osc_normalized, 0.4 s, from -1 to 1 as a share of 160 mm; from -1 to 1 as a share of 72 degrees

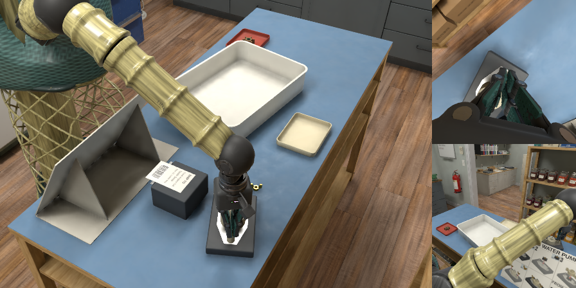R 735 -770 89, 0 0 -100, -96 -29 0, 3. Base. Camera 798 -1484 989, -11 74 -67, 99 14 0

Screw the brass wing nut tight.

[0.001, 0.002, -0.003, 0.000, 0.000, 0.000, 0.44, 0.000, 0.000, 0.000]
